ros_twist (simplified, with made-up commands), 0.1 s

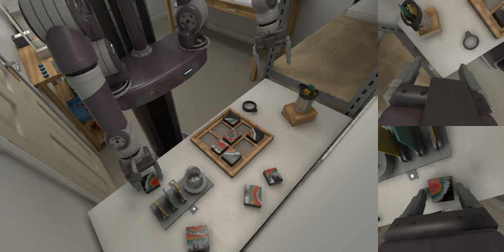R 318 -276 26, 20 -3 -98, -14 -99 0, 75. L 343 340 177, 34 5 -94, -75 -58 -31, 94. Base. Camera 652 -283 611, -54 34 -77, 64 76 -12

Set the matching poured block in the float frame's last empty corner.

right_twist: {linear: {x: 0.000, y: 0.000, z: 0.000}, angular: {x: 0.00, y: 0.00, z: 0.00}}
right_gripper: {position: 0.043}
left_twist: {linear: {x: 0.000, y: 0.000, z: 0.000}, angular: {x: 0.00, y: 0.00, z: 0.00}}
left_gripper: {position: 0.094}
cmd_vel: {linear: {x: 0.000, y: 0.000}, angular: {z: 0.00}}
